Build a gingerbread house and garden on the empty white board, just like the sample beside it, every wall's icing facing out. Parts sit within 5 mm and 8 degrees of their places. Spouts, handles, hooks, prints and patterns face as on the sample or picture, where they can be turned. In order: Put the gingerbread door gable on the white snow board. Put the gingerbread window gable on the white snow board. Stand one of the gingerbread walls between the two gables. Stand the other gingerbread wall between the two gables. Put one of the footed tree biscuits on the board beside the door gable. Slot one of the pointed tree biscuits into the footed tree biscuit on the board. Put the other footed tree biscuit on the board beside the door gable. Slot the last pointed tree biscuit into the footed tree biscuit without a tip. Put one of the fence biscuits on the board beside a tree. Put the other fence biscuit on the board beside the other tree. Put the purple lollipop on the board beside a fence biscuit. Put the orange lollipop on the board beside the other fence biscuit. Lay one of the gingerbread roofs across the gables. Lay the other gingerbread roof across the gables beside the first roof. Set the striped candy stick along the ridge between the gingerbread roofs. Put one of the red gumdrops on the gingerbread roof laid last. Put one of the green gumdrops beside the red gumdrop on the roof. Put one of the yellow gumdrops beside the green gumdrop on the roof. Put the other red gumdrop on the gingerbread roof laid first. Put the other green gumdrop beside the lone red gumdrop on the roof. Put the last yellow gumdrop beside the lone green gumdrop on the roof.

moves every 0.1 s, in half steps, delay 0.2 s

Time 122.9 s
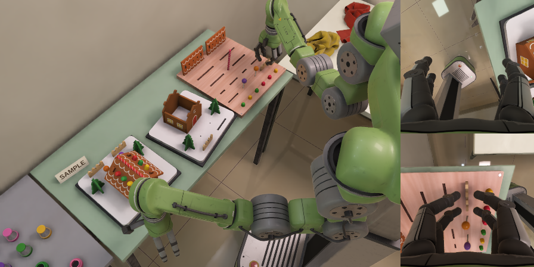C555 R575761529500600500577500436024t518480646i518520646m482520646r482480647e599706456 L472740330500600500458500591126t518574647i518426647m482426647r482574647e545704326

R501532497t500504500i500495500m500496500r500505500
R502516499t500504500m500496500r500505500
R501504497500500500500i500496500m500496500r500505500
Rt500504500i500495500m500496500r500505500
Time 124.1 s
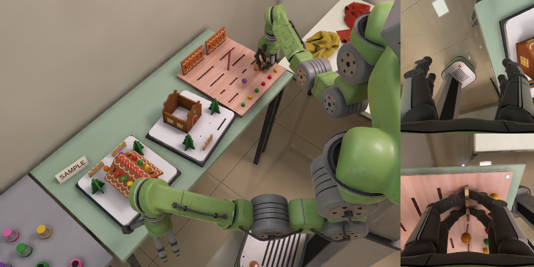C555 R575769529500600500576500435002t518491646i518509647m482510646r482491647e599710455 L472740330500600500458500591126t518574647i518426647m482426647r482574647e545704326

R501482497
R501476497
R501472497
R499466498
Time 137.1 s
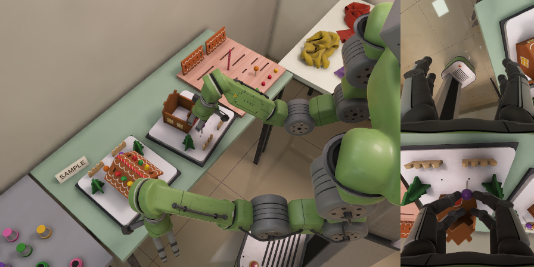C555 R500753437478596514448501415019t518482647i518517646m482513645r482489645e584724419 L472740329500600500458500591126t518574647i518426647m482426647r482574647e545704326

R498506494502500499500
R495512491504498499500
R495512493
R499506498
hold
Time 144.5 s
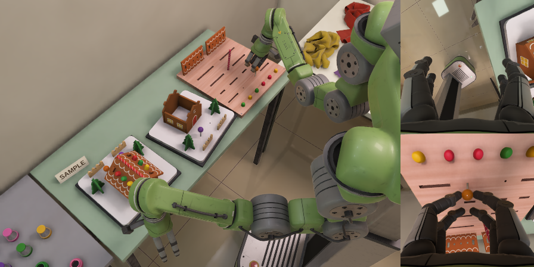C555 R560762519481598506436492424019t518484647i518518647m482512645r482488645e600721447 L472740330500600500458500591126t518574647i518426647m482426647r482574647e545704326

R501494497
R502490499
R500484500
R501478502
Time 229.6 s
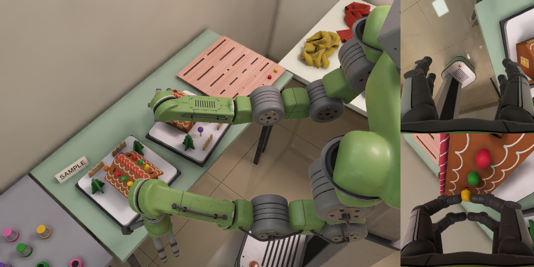C555 R466746450486576563493563423012t518485631i518512631m482507629r482491629e553701413 L472740329500600500458500591126t518574647i518426647m482426647r482574647e545704326

R505508509
R507508508
R507506506
hold
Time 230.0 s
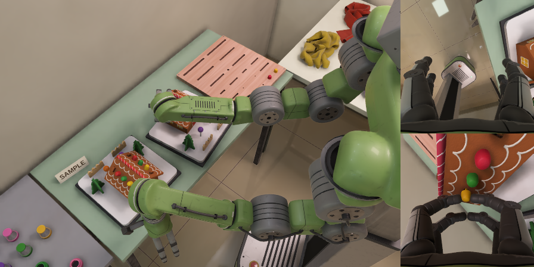C555 R467747451486576563493563423012t518485631i518512631m482507629r482491629e553702414 L472740329500600500458500591126t518574647i518426647m482426647r482574647e545704326

hold
hold
Rt500501500i500498499
Rt500501500i500499500
Rt500499500i500501500m500501500r500499500
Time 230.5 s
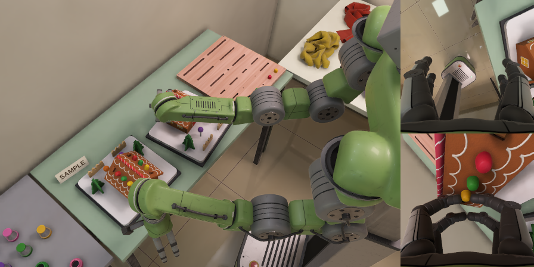C555 R467748452486576563493563423012t518485631i518512631m482507629r482491629e554702414 L472740329500600500458500591126t518574647i518426647m482426647r482574647e545704326

Rt500498500i500502500m500502500r500498500
Rt500497499i500503499m500503500r500497500
Rt500497499i500503499m500504500r500496500
Rt500493500i500508500m500512501r500490501
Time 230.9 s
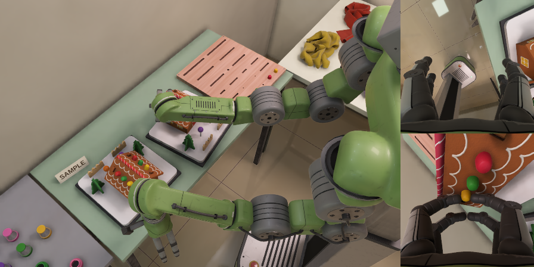C555 R467748452486576563493563423014t518483631i518514632m482507629r482490629e554702414 L472740329500600500458500591126t518574647i518426647m482426647r482574647e545704326

Rt500496500i500507500
Rt500498500i500505500m500510501r500492501
Rm500505501
hold
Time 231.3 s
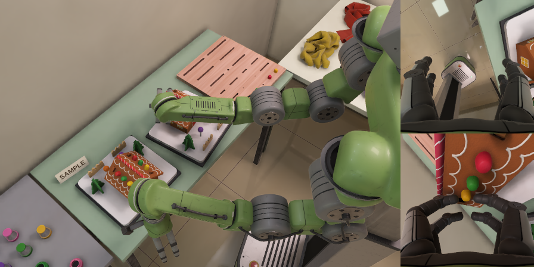C555 R467748452486576563493563423026t518478631i518520631m482516629r482483630e553702414 L472740329500600500458500591126t518574647i518426647m482426647r482574647e545704326

hold
R502496499
R500490496
R502476493496498501500
R509458495487496505500
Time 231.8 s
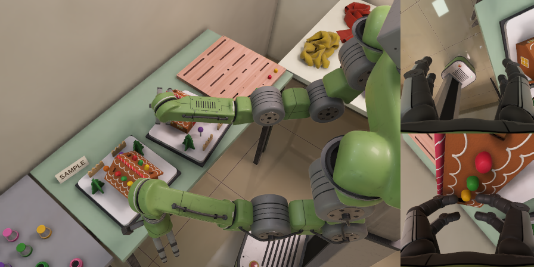C555 R467748452486576563493563423028t518478630i518522631m482521630r482479630e553702414 L472740329500600500458500591126t518574647i518426647m482426647r482574647e545704326

R525436504475492507500
R543416518462486512500
R561410533453482517500
R576420551451482518500
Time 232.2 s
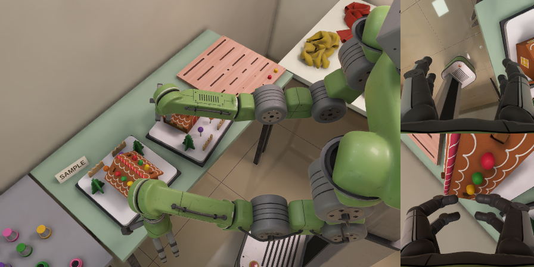C555 R468741450482581556494556417028t518478630i518522631m482521630r482479630e557701416 L472740329500600501458500591126t518574647i518426647m482426647r482574647e545704326

R587446564459484515500
R594478576468488512500
R599508583479492508500
R601526589487496505500
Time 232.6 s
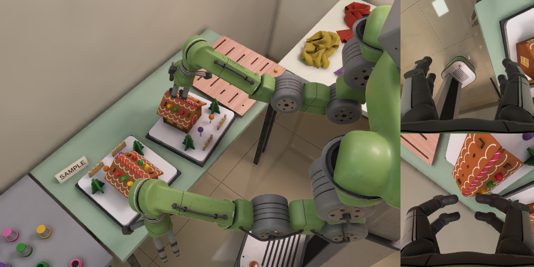C555 R482726458466590526500527404028t518478630i518522631m482521630r482478630e572700425 L472740329500600501458500591126t518574647i518426647m482426647r482574647e545704326

R602536590491496503500
R602538592491496503500
R605540594491498503500
R604540592491498503500
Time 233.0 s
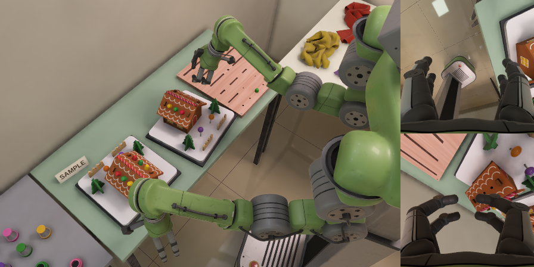C555 R502730476460591513503516401028t518478630i518522631m482521630r482478630e587705431 L472740329500600501458500591126t518574647i518426647m482426647r482574647e545704326

R602540592492498503500
R602538592492496503500
R602538592492496503500
R602538590492498503500
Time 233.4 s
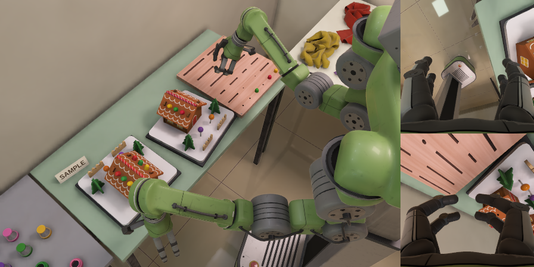C555 R522738494457590506505509401028t518478630i518522631m482521630r482478630e596708435 L472740329500600500458500591126t518574647i518426647m482426647r482574647e545704326

R601540584492498503500
R602540575492498503500
R602544552494498502500
R601548518
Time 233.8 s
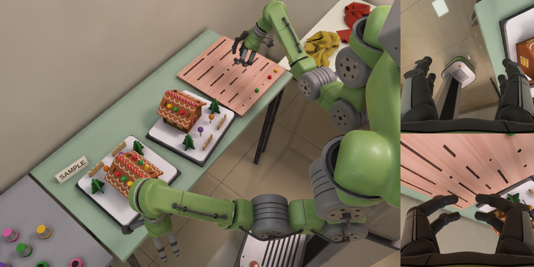C555 R543746513455589499508503400028t518478630i518522631m482521630r482478630e600709444 L472740330500600500458500591126t518574647i518426647m482426647r482574647e545704326

R594552484498500501500
R583552459
R564548455
R546542462
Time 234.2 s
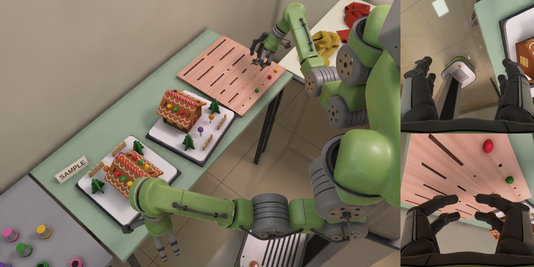C555 R563756519453588496509500400028t518478630i518522631m482521630r482478630e606712446 L472740330500600500458500591126t518574647i518426647m482426647r482574647e545704326

R526530478
R512520491
R504510499
hold
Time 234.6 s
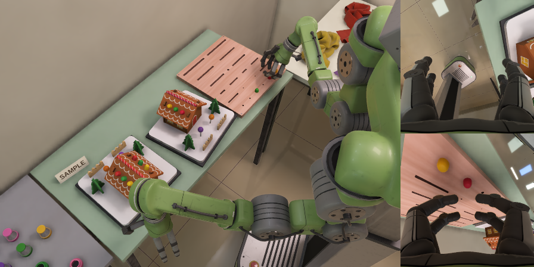C555 R573765511453588496509500400028t518478630i518522631m482521630r482478630e610716437 L472740329500600500458500591126t518574647i518426647m482426647r482574647e545704326

hold
hold
hold
R499500498
R499500496
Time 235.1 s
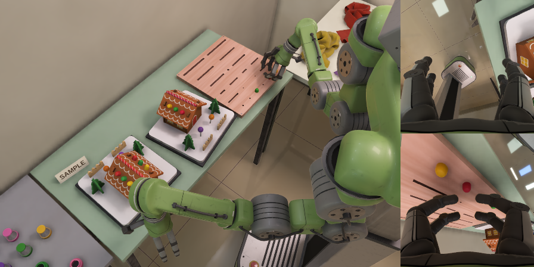C555 R574766511453588496509500400028t518478630i518522631m482521630r482478630e610717437 L472740330500600500458500591126t518574647i518426647m482426647r482574647e545704326

hold
hold
hold
R502512499t500507500i500495499m500495500r500505500
R500526500r500510500
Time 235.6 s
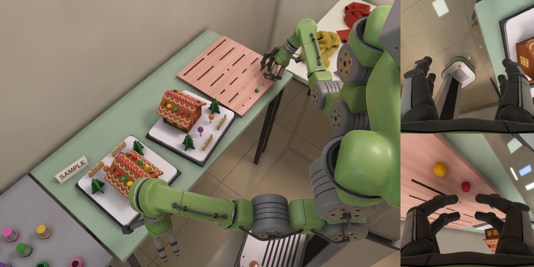C555 R573766511453588496509500400028t518478630i518522631m482521630r482478630e610717437 L472740330500600500458500591126t518574647i518426647m482426647r482574647e545704326

R501530497i500495500r500505500
R501522497t500503500i500495500m500495500r500505500
R502512499i500495500m500495500r500503500
Rt500497500i500498500m500498500r500501500
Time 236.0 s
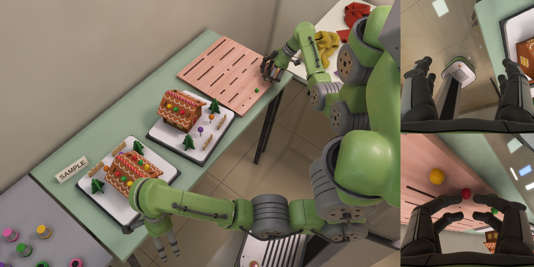C555 R573771511453588496509500400016t518485630i518517630m482517630r482485631e610719437 L472740330500600500458500591126t518574647i518426647m482426647r482574647e545704326

R501500497t500499499i500498498m500498498r500503498
Rt500500499i500498498
Rt500503499i500496498m500497498r500504498
hold
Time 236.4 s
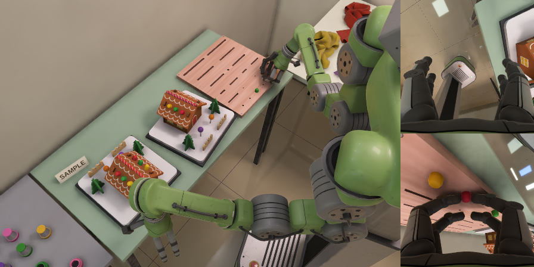C555 R573772511453588496509500400015t518483630i518514630m482513629r482488630e610719437 L472740330500600500458500591126t518574647i518426647m482426647r482574647e545704326

Rm500498500
Rt500503499m500498500r500502500
Ri500496499
R502496499
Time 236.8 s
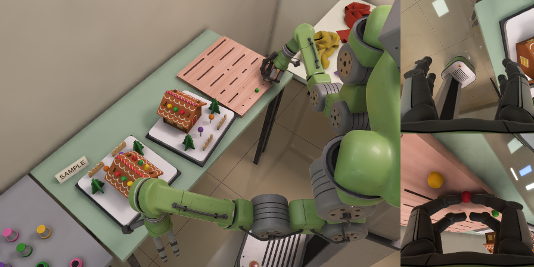C555 R573772511453588496509500400013t518484630i518513629m482511628r482491628e610719437 L472740330500600500458500591126t518574647i518426647m482426647r482574647e545704326

R502492499m500499500r500501500
R502486499
R501480497
R501476497
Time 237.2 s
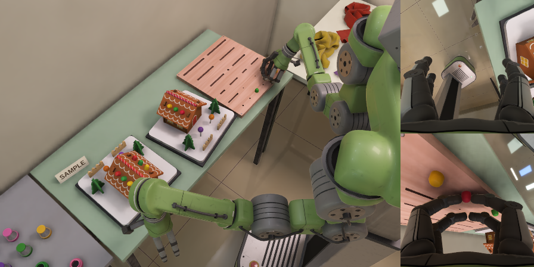C555 R573772511453588496509500400012t518485630i518513630m482510628r482492628e610719437 L472740330500600500458500591126t518574647i518426647m482426647r482574647e545704326

R499474498
R489470493499500503500
R474470486495502504500e496504500 Le500498500
R450468474489504506500
